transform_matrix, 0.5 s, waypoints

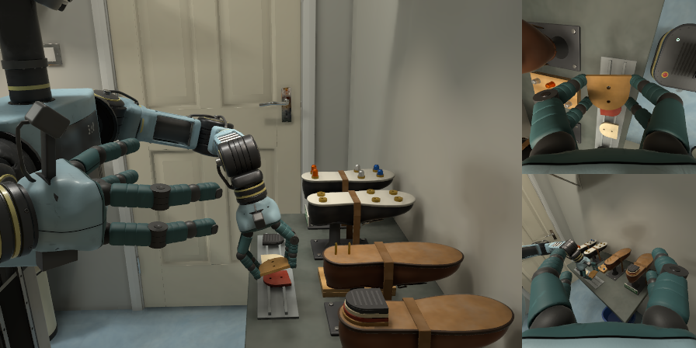R 322 -303 391, 68 73 -7, 72 -68 -17, 112, tips 19 -66 131, 19 66 131, -19 66 131, -19 -66 131. L 434 55 98, 26 -13 -96, -96 -11 -25, 53, tips 19 34 131, 19 -35 131, -19 -32 131, -19 31 131. Base. Camera 426 -735 541, -1 95 -31, 100 0 -3
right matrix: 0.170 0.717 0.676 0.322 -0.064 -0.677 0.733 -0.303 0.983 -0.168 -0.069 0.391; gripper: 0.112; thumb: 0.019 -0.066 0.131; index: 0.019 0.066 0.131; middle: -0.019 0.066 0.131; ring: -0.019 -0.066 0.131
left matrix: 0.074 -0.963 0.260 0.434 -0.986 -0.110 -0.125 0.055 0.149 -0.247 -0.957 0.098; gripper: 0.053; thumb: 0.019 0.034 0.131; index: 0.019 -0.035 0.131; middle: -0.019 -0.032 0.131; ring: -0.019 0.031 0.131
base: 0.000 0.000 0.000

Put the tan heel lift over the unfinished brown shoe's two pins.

right matrix: 0.170 0.716 0.677 0.323 -0.063 -0.678 0.733 -0.304 0.983 -0.167 -0.070 0.391
left matrix: 0.682 -0.657 0.321 0.461 -0.646 -0.747 -0.156 0.029 0.342 -0.101 -0.934 0.186; gripper: 0.038; thumb: 0.019 0.019 0.127; index: 0.019 -0.010 0.125; middle: -0.019 -0.012 0.126; ring: -0.019 0.011 0.126
